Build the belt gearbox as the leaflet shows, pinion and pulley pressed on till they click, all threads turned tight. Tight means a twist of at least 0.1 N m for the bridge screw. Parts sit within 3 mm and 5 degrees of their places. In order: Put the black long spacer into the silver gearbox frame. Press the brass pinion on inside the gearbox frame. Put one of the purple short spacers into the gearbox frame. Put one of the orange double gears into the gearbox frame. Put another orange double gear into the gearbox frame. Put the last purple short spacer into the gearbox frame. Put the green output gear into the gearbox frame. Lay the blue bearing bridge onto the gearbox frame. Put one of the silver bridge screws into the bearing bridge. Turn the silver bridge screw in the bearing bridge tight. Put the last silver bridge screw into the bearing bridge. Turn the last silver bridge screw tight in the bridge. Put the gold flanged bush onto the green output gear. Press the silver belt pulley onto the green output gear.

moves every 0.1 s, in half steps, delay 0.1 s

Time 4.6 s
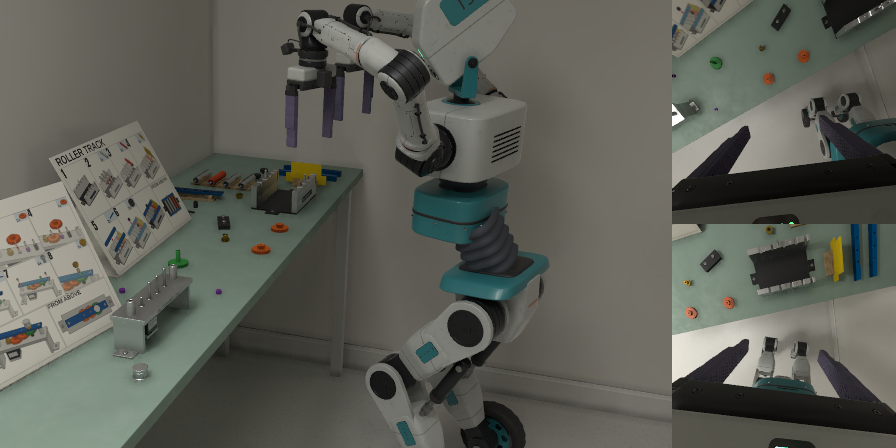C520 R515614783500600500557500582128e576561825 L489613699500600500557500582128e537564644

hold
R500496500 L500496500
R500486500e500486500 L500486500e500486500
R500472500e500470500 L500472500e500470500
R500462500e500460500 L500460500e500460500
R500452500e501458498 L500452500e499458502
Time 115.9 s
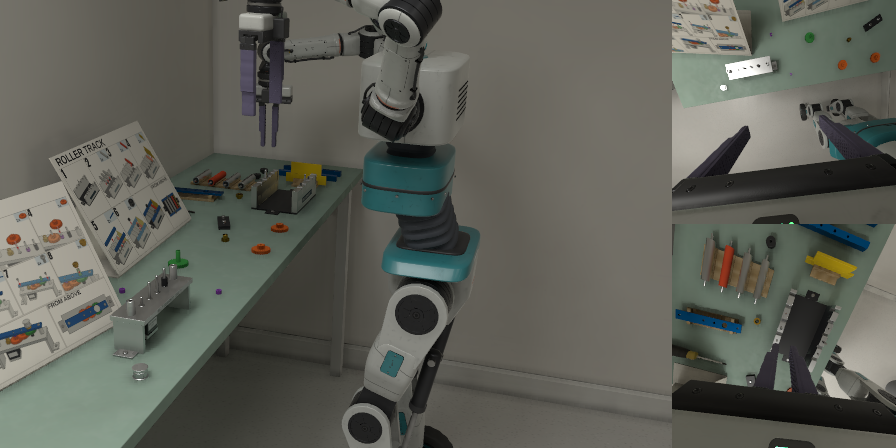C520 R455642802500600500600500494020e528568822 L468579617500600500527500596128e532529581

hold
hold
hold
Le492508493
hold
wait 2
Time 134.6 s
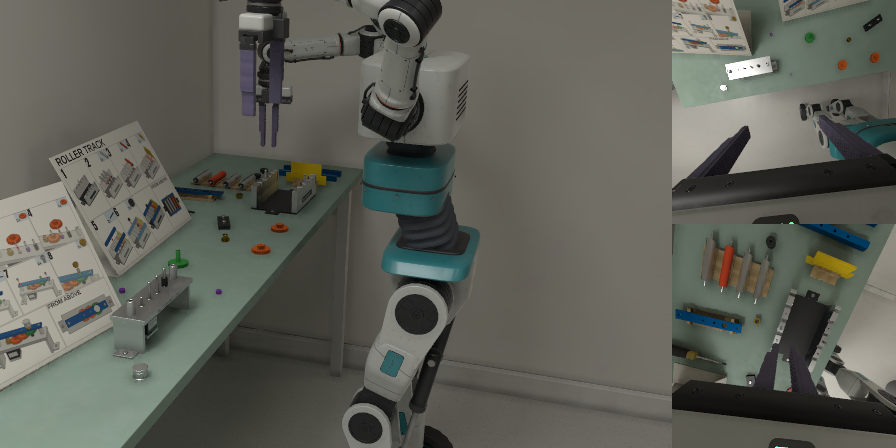C520 R455642802500600500600500494020e527568822 L469579618500600500527500596128e532529581

hold
hold
Le494508493
hold
hold
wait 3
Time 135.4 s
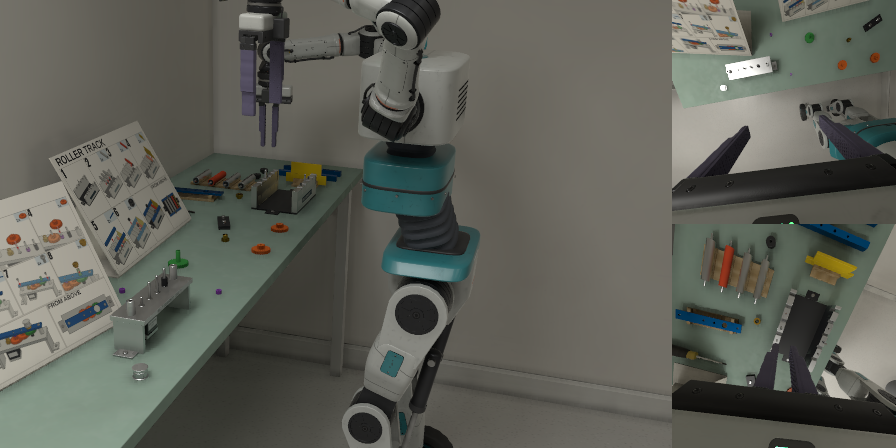C520 R455642802500600500600500494020e527568822 L468579618500600500527500596128e531530580

Le494506493
hold
hold
hold
hold
Le495506496
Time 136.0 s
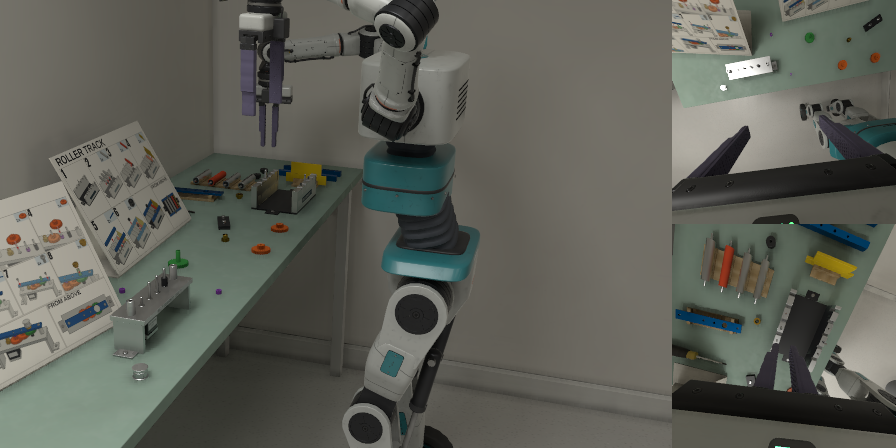C520 R455642802500600500600500494020e527568822 L469579618500600500527500596128e530531580

hold
Le494508493
hold
hold
hold
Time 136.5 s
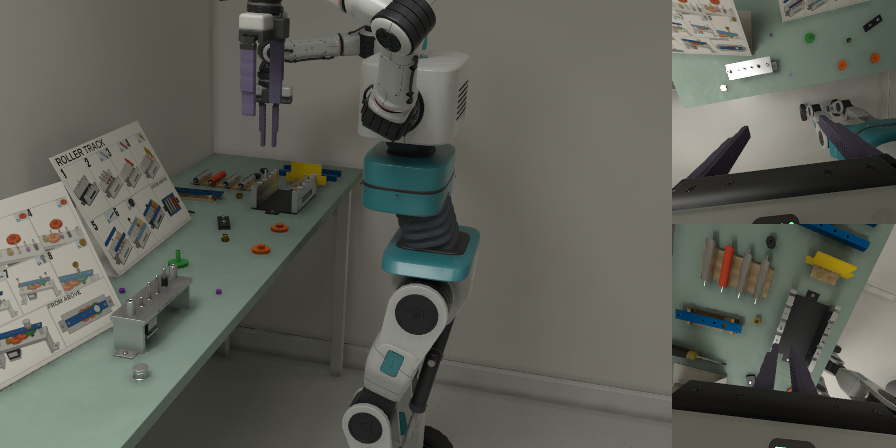C520 R455642802500600500600500494020e528568822 L468579618500600500527500596128e529533578

hold
Le495506496
hold
hold
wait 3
Le493506495
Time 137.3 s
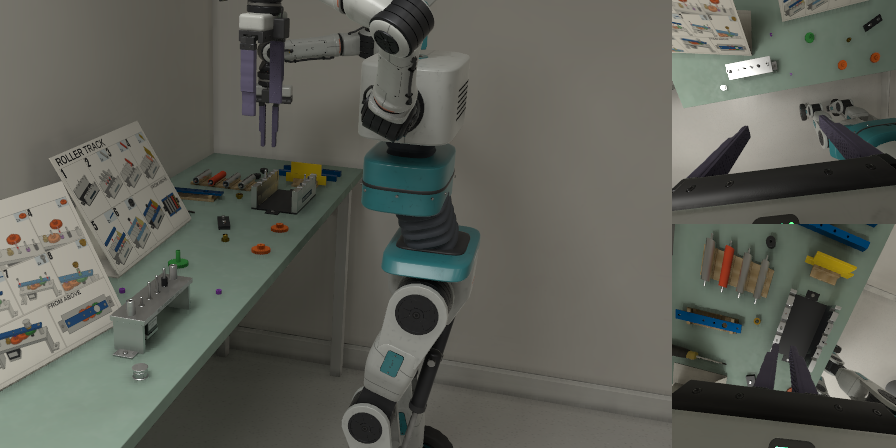C520 R455642802500600500600500494020e528568822 L469579618500600500527500596128e529533578

hold
hold
hold
hold
Le505494504
Le517480517
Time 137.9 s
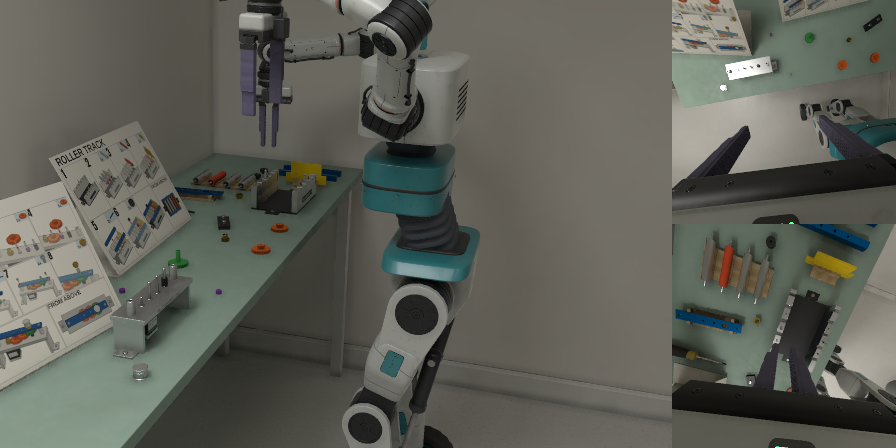C520 R455642802500600500600500494020e528568822 L469579618500600500527500596128e528534577

Le525470525
Le520478521
hold
hold
hold
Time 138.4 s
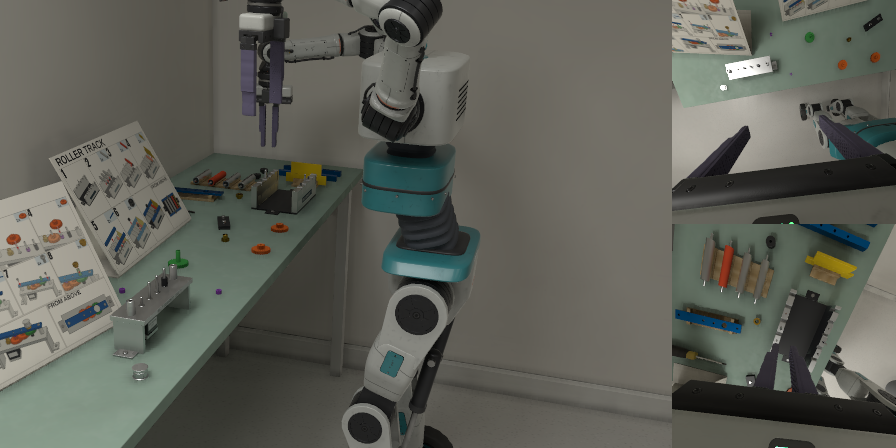C520 R455643802500600500600500494020e528569822 L469579618500600500527500596128e532529582

hold
hold
hold
Le494506493
hold
hold
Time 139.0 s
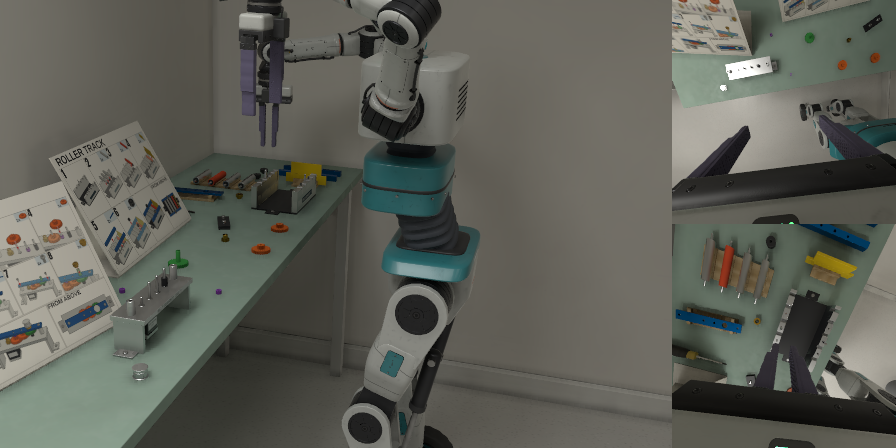C520 R455642802500600500600500494020e528568822 L468579618500600500527500596128e532530581

hold
hold
Le494506493
hold
hold
hold
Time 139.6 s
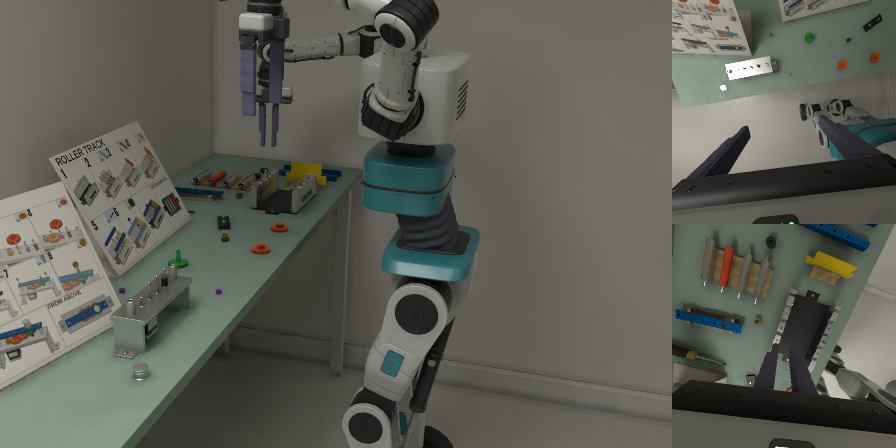C520 R455642802500600500600500494020e527568822 L469579618500600500527500596128e531531580

hold
Le493508495
hold
Le494508493
hold
hold
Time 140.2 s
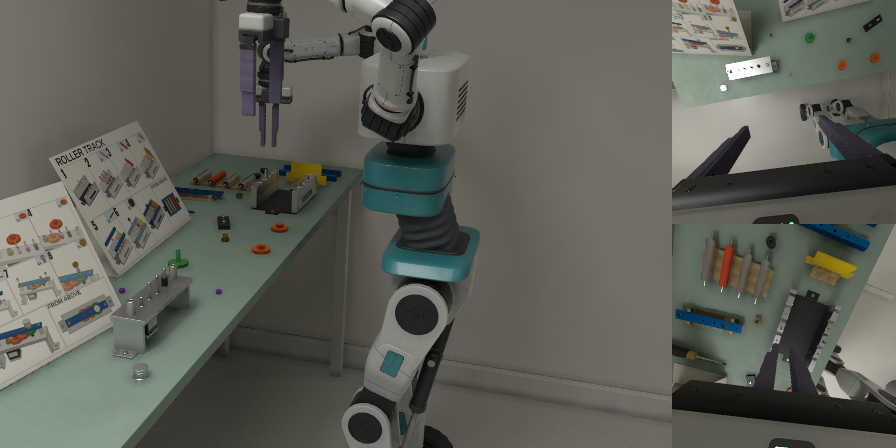C520 R455642802500600500600500494020e528568822 L468578618500600500527500596128e529532579

hold
hold
Le495504496
hold
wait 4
Le493508495
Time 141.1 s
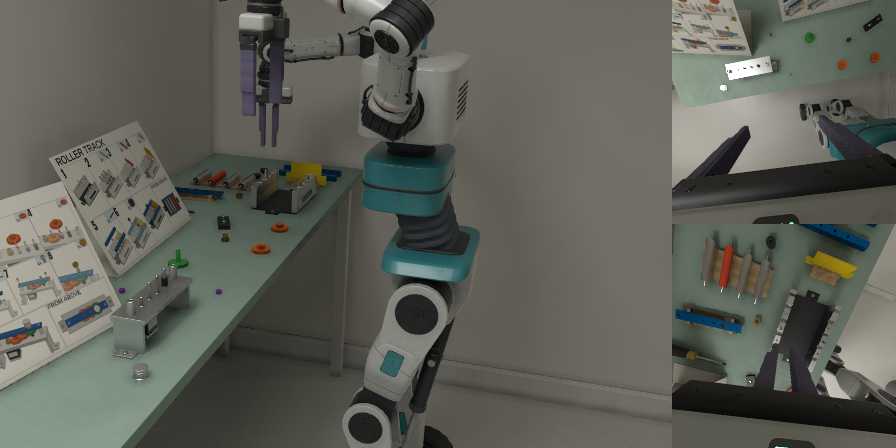C520 R455642802500600500600500494020e527568822 L469579618500600500527500596128e529533578

hold
hold
hold
hold
hold
Le510488508
